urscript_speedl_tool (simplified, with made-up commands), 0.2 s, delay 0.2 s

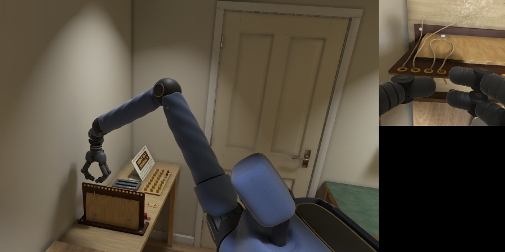R -447 814 1318, -2 99 -11, 98 0 -18, 13, tips 0 -19 158, 15 17 160, -15 17 160. Base. Camera 1073, 2 33 94, 100 -7 0

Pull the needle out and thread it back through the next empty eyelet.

speedl(in_tool([-0.029, 0.002, 0.008, -0.01, 0.69, -0.01]), a=5)
rq_move(233)
set_thumb([0.000, 0.000, 0.000])
set_index([0.000, 0.000, 0.000])
set_middle([0.000, 0.000, 0.000])
set_base([0.000, 0.000, 0.00])
